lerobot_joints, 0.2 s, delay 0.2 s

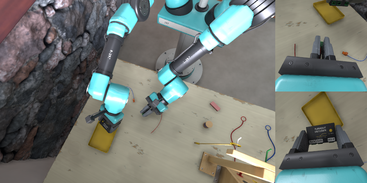R joints -8 70 35 140 -46 36, 924 -88 108, 58 -12 -81, -23 -97 -2, 69. L joints -14 55 97 -5 -31 160, 795 32 81, 82 -41 -39, -46 -89 -4, 9. Camera 899 122 772, -25 -24 -94, -51 86 -8
{"right_j1.pos": -7.6, "right_j2.pos": 70.1, "right_j3.pos": 35.3, "right_j4.pos": 139.8, "right_j5.pos": -46.2, "right_j6.pos": 36.1, "right_grip.pos": 74, "left_j1.pos": -14.0, "left_j2.pos": 54.6, "left_j3.pos": 97.2, "left_j4.pos": -5.1, "left_j5.pos": -31.5, "left_j6.pos": 159.5, "left_grip.pos": 10}

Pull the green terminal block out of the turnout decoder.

{"right_j1.pos": -5.5, "right_j2.pos": 73.9, "right_j3.pos": 31.1, "right_j4.pos": 137.3, "right_j5.pos": -42.0, "right_j6.pos": 34.5, "right_grip.pos": 59, "left_j1.pos": -12.0, "left_j2.pos": 54.0, "left_j3.pos": 92.0, "left_j4.pos": -7.9, "left_j5.pos": -11.5, "left_j6.pos": 161.6, "left_grip.pos": 0}
